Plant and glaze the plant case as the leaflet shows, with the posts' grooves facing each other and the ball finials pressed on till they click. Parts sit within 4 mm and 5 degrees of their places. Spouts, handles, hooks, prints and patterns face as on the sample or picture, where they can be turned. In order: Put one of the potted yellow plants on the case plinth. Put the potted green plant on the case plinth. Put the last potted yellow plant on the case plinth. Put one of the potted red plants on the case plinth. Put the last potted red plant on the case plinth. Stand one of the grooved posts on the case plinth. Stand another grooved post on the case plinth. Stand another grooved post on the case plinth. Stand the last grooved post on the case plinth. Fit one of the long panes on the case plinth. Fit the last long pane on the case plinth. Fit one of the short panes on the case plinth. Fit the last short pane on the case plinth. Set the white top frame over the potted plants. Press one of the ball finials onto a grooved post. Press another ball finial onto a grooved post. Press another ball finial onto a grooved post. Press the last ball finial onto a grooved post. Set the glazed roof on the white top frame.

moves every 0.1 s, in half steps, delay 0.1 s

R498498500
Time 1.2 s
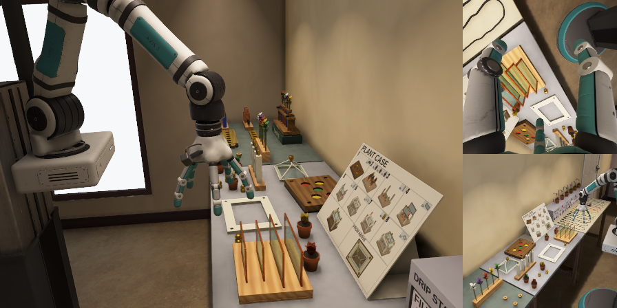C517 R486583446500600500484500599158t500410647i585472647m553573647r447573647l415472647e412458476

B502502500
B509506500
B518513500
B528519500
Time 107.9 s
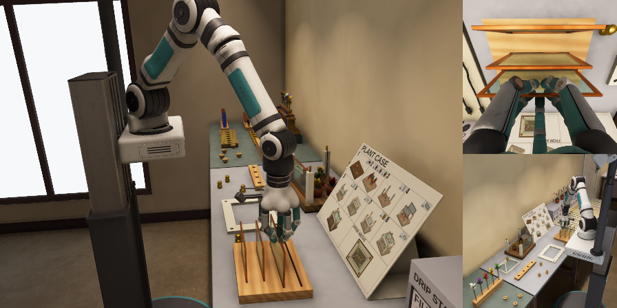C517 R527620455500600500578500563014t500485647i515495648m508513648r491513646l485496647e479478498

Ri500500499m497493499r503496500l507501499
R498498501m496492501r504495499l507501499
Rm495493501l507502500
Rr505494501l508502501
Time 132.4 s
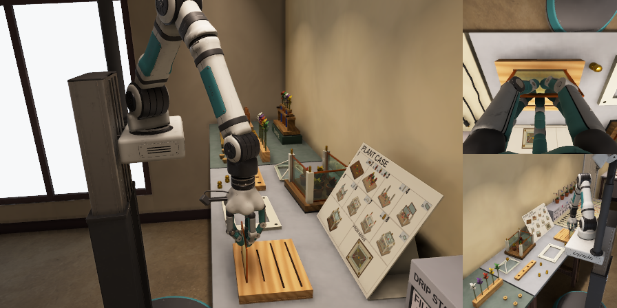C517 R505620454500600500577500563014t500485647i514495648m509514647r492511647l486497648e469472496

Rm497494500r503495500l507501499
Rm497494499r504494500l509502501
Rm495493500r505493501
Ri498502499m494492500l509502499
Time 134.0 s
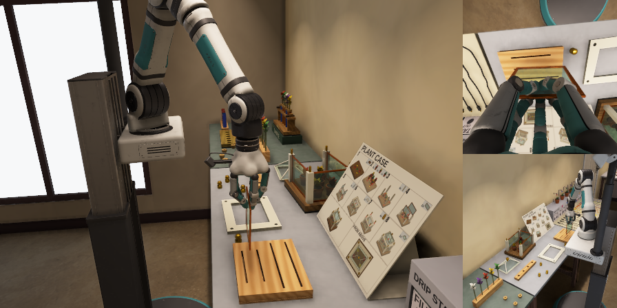C517 R510597464500600499583500555001t500488644i510494645m506507647r499503645l492498649e460460513

R549472598502530500500
R549474598500530500500
R549478600500530500500
R549480600502530499500
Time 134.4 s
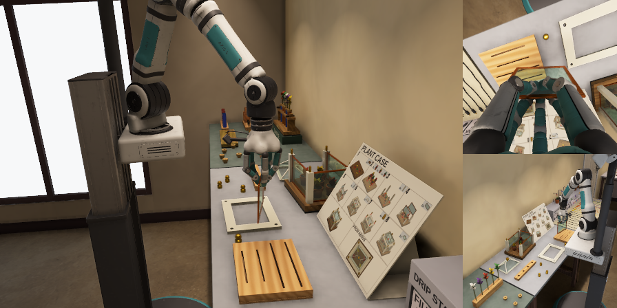C517 R521591485500600499593501536001t500488644i510494645m506507648r499503645l492498649e459456523

R549480598502530499500
R549480598502530500500
R549480598502528500500
R549480598502528499500
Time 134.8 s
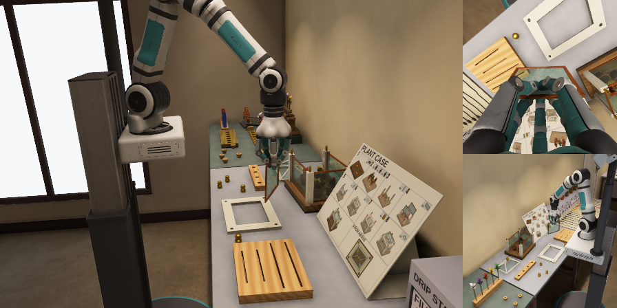C517 R531586506499600499599501514001t500488644i510494645m506507647r499503645l492498649e460455531

R549478598500530498500
R549478598500530498500
R549480598502530499500
R550480596502530499500
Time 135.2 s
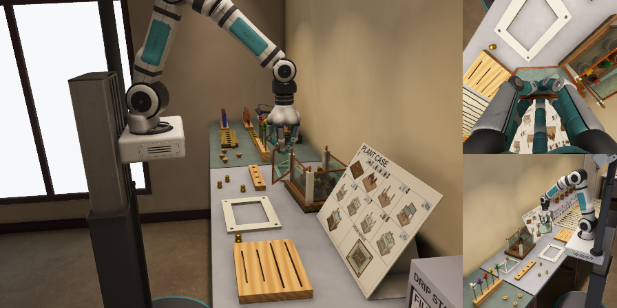C517 R542582528500600499600500492001t500488644i510494645m506507648r499503645l492498649e463456537

R550482596502530500500
R549484598502530500500
R549486598502530499500
R547486597500530498500
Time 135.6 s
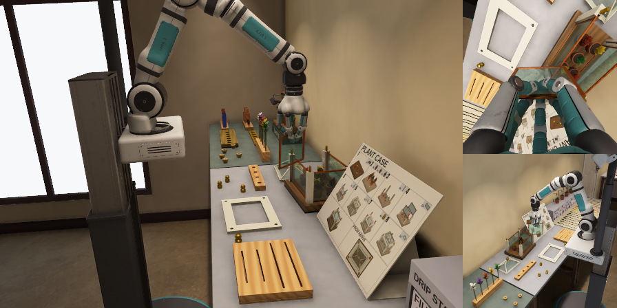C517 R553579549499600499595501470001t500488644i510494645m506507648r499503645l492498649e469459543

R547488597500530500500
R549488598502530499500
R550488596502530499500
R548490595502530499500
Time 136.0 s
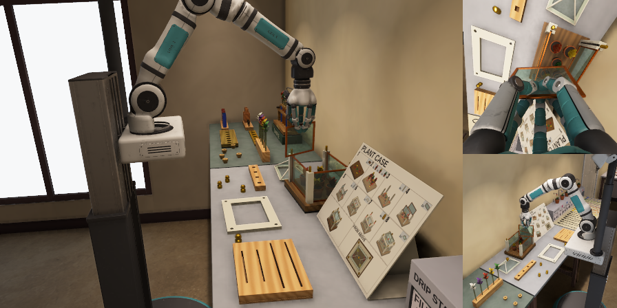C517 R564577570500600499586500450001t500488644i510494645m506507648r499503645l492498649e477464551

R548494595500528498500
R542496584500526500500
R532498565502520500500
R518498537502512499500
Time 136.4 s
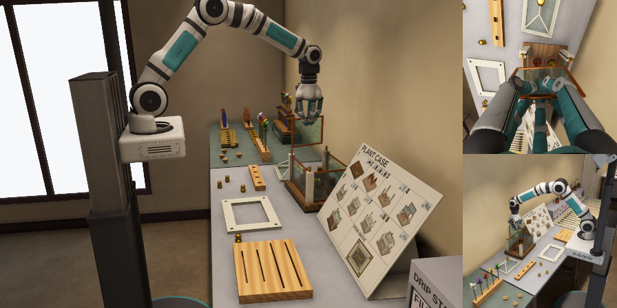C517 R575576591499600499574500432001t500488644i510494645m506507648r499503645l492498649e486472560

R505496513
hold
hold
hold
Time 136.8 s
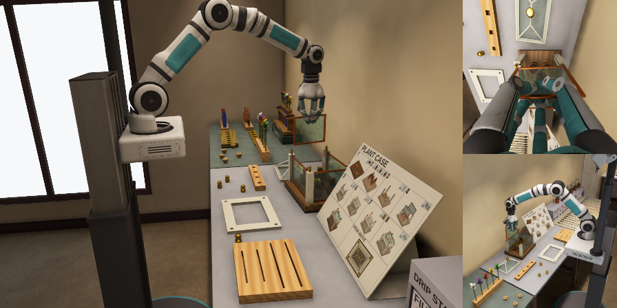C517 R577576596500600500570500429001t500488644i510494645m506507648r499503645l492498649e488475563

R499502498498502500500
R497508497496506501500
R497516497494508501500
R499526498494508501500
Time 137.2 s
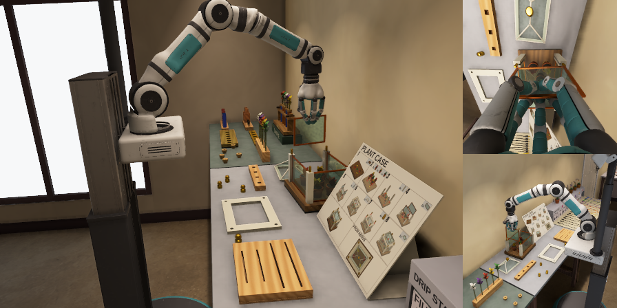C517 R577577596500600498569499427001t500488644i510493645m506507648r499503645l492498649e489476563

R498530500
R498530500
R497524497
R497518497
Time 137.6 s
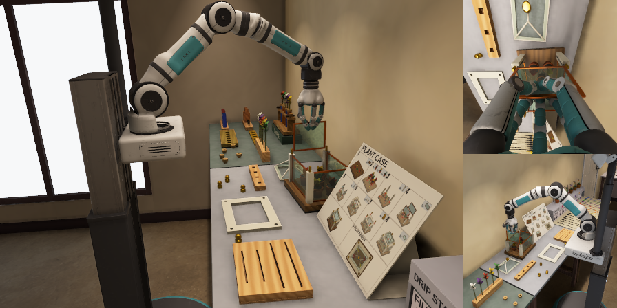C517 R577583596499600495566497425001t500488644i510493645m506507648r499503645l492498649e491478565

R499510498
R499504498
hold
hold
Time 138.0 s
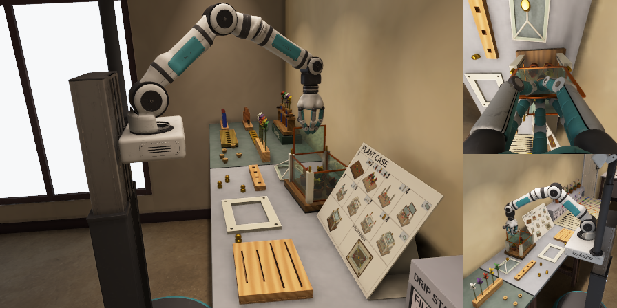C517 R577587596499600495566497425001t500488644i510493645m506507648r499503645l492498649e492479565

hold
R499512498
R499538498
R499564498
R499578496
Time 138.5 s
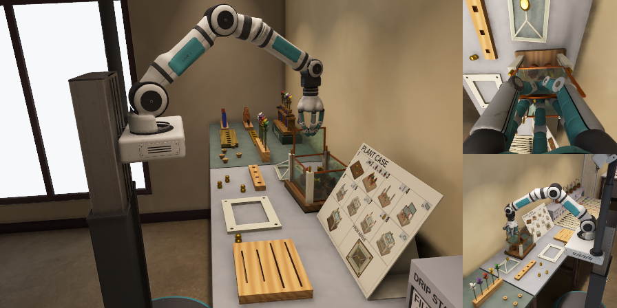C517 R577590596499600495566497425001t500488644i510494645m506507648r499503645l492498649e493481566

R497580495
R497578497
R499564498
R499544498
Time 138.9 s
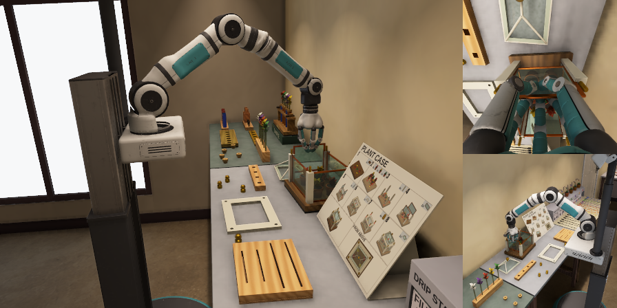C517 R577608596499600495566497425001t500488644i510493645m506507648r499503645l492498649e499488568

R499522498
hold
R499498498
hold
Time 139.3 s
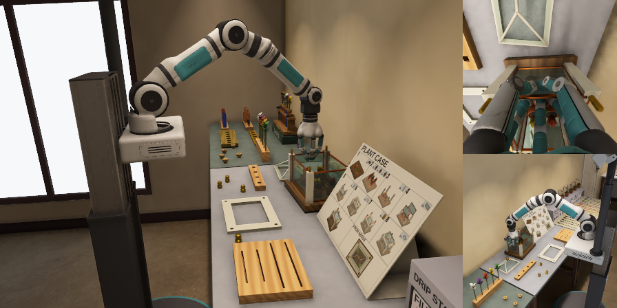C517 R577615596499600495566497425001t500488644i510493645m506507648r499503645l492498649e501492568

hold
Rt500517489i477510482m483477479r514480480l529509478
R497498497t500501500i499500500m500499500r500499500l501500500
Rt500499500i501500500m500500499r499500500l499500499
Rm500500499r500500499
Rt500500499i500500499r500500499l501500498
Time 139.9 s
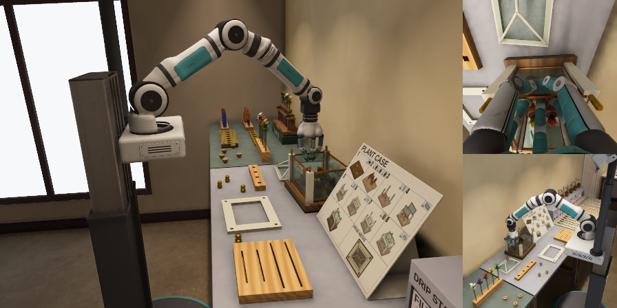C517 R577615596499600495566497425006t500486646i511493646m508510649r498505646l489498650e501492568

Rt500500499i500500499m500499499
Rt500496499i504499499m502502499r498503499l498499498
Rt500492500i507500500m503505498r494508500l495497497
Rt500490501i509500501m503505499r492510501l493497498
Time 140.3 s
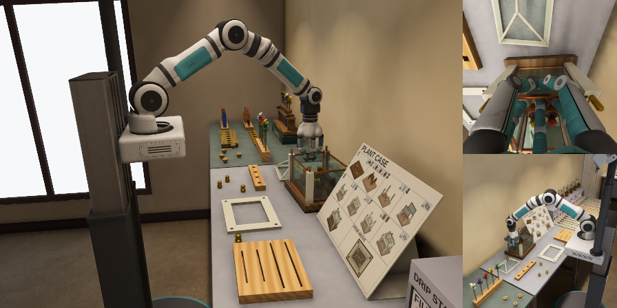C517 R577615596499600495566497425009t500484645i513492645m509511648r497506645l487497649e501492568

Rt500495502i507501502m502504499l495497499
R499486498t500499502i502501502
R499468498t500503501i499501501
R499446498t500503500
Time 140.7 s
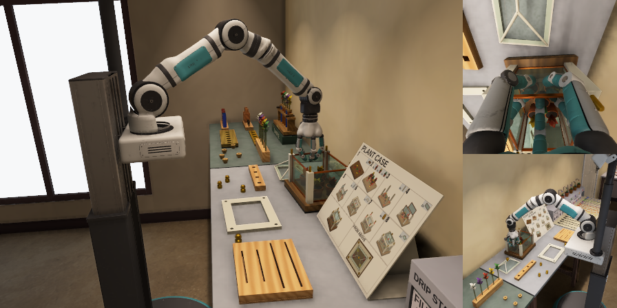C517 R577614596499600495566497425025t500476646i521493646m512516647r490515646l481494647e501491568

R499428498504500499500t500503500r499501500
R499428498507500497500t500502500
R499444496506500499500
R499466498506500501500
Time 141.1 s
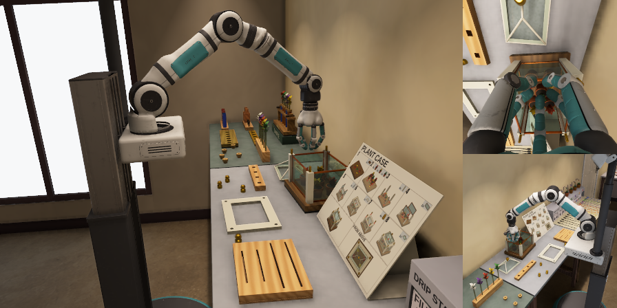C517 R577601596500600498566498425024t500479647i519493647m512516647r489516646l481494647e496484566

R500484498
hold
hold
B496499500
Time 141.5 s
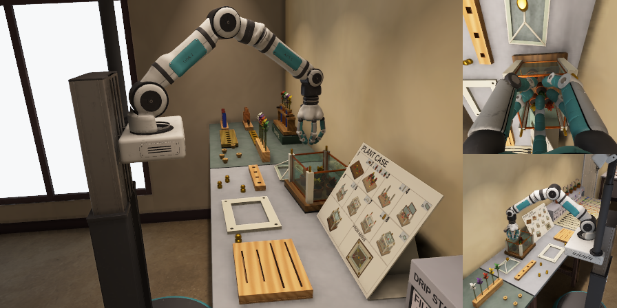C517 R577597596500600500566501425024t500480647i519493647m512516647r488516646l481494647e495482565

B484497500
B468495500
R491492496500500498500 B455493500
R491492496 B450493500
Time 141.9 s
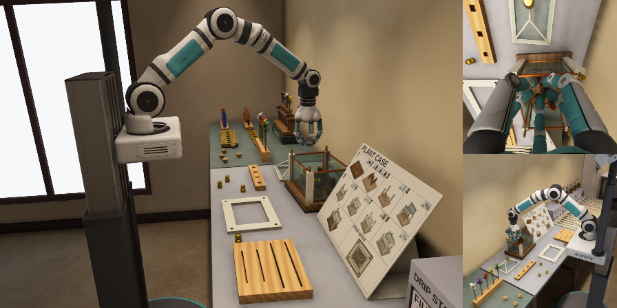C517 R572598594499600500566501425024t500480647i519493647m512516647r488516646l481494647e488482563

B453493500
B463494500
B480497500
hold
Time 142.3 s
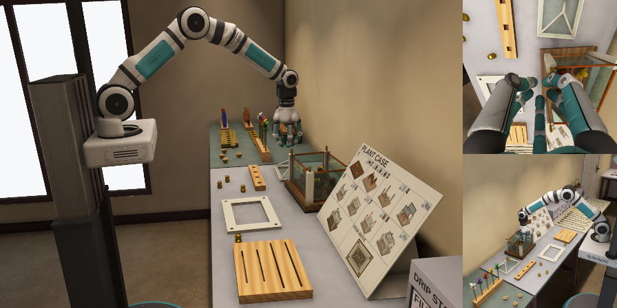C517 R551596588500600500566500425024t500480647i519493647m512516647r488516646l481494647e470482557

hold
hold
hold
hold
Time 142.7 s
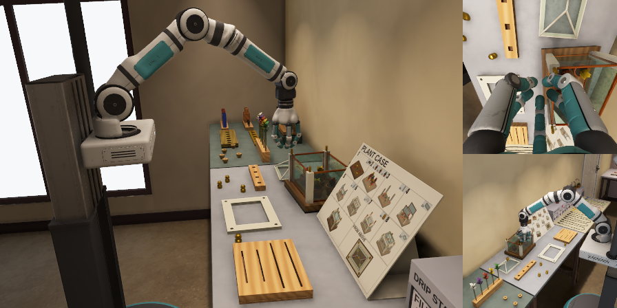C517 R552597588500600500566500425024t500480647i519493647m512516647r488516646l481494647e469482557

hold
hold
hold
hold
